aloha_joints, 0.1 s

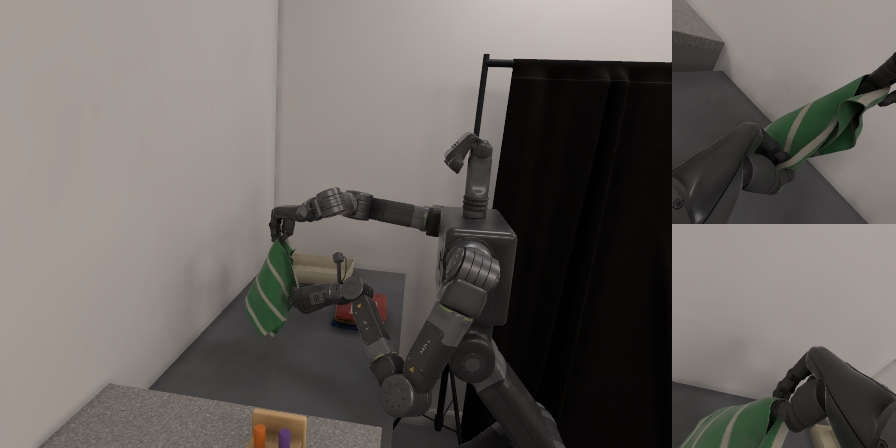R joints 95 9 -78 94 30 -110 86, 557 -9 356, 41 -15 -90, 85 -31 43, 0, tips 15 27 123, 20 40 122, 6 41 122, -12 47 122, -28 49 110. L joints 21 13 -42 122 -13 -66 125, 484 -15 198, 55 -79 -26, -77 -61 20, 0, tips 15 -38 125, 21 -51 126, 4 -50 125, -13 -47 121, -28 -49 110. Torso joints 315. Base. Camera 178 1270 760, 15 -96 -26, -98 -17 6
[0.366, 0.233, -0.741, 2.138, -0.227, -1.155, 2.182, 0.00, 0.015, -0.038, 0.125, 0.021, -0.051, 0.126, 0.004, -0.050, 0.125, -0.013, -0.047, 0.121, -0.028, -0.049, 0.110, 1.666, 0.158, -1.361, 1.646, 0.519, -1.918, 1.507, 0.00, 0.015, 0.027, 0.123, 0.020, 0.040, 0.122, 0.006, 0.041, 0.122, -0.012, 0.047, 0.122, -0.028, 0.049, 0.110, 0.315, 0.000, 0.000, 0.000]

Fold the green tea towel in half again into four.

[0.389, 0.257, -0.738, 2.155, -0.188, -1.176, 2.148, 0.00, 0.020, -0.077, 0.104, 0.019, -0.029, 0.115, 0.005, -0.040, 0.119, -0.013, -0.047, 0.121, -0.027, -0.049, 0.109, 1.668, 0.179, -1.361, 1.668, 0.528, -1.901, 1.499, 0.00, 0.018, 0.055, 0.112, 0.018, 0.028, 0.115, 0.005, 0.037, 0.120, -0.012, 0.046, 0.122, -0.028, 0.049, 0.110, 0.314, 0.000, 0.000, 0.000]
